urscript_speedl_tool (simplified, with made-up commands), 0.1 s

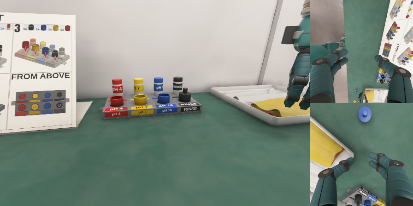R 288 92 290, 0 100 0, -54 1 -84, 34, tips 0 -26 145, 12 25 146, -12 25 147. L -299 -153 117, -1 100 0, -20 0 98, 64, tips 0 41 145, 12 -40 147, -12 -40 147. Base. Head -12 20. Camera 999, 0 34 94, 100 0 0

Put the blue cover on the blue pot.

right: speedl(in_tool([0.162, 0.020, 0.041, 0.00, 0.00, 0.00]), a=5)
right: rq_move(186)
right: set_thumb([0.000, 0.000, 0.000])
right: set_index([0.000, 0.000, 0.000])
right: set_middle([0.000, 0.000, 0.000])
left: speedl(in_tool([0.000, 0.000, 0.000, 0.00, 0.00, 0.00]), a=5)
left: rq_move(124)
left: set_thumb([0.000, 0.000, 0.000])
left: set_index([0.000, 0.000, 0.000])
left: set_middle([0.000, 0.000, 0.000])
set_base([0.000, 0.000, 0.00])
set_head([0.00, 0.00])
